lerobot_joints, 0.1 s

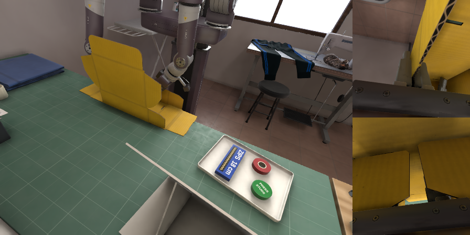R joints 2 63 26 79 -108 -36 20, 454 -76 783, 1 56 -83, -100 0 0, 44. L joints -5 50 36 97 -79 -30 -7, 362 49 797, 0 -50 -87, 100 -1 1, 8. Torso joints 761. Base. Camera 993 407 1233, -74 -28 -62, -44 89 12
{"right_j1.pos": 1.9, "right_j2.pos": 62.5, "right_j3.pos": 26.4, "right_j4.pos": 78.7, "right_j5.pos": -108.4, "right_j6.pos": -36.4, "right_j7.pos": 20.5, "right_grip.pos": 47, "left_j1.pos": -5.4, "left_j2.pos": 49.8, "left_j3.pos": 35.9, "left_j4.pos": 97.4, "left_j5.pos": -79.2, "left_j6.pos": -30.3, "left_j7.pos": -6.9, "left_grip.pos": 8, "t1.pos": 760.6, "forward.pos": 0.0, "left.pos": 0.0, "turn_left.pos": 0.0}

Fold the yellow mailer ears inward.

{"right_j1.pos": 2.1, "right_j2.pos": 62.5, "right_j3.pos": 28.6, "right_j4.pos": 79.3, "right_j5.pos": -105.8, "right_j6.pos": -36.5, "right_j7.pos": 17.1, "right_grip.pos": 74, "left_j1.pos": -5.4, "left_j2.pos": 50.1, "left_j3.pos": 35.4, "left_j4.pos": 97.5, "left_j5.pos": -80.0, "left_j6.pos": -30.3, "left_j7.pos": -6.1, "left_grip.pos": 6, "t1.pos": 760.3, "forward.pos": 0.2, "left.pos": 0.0, "turn_left.pos": 0.0}
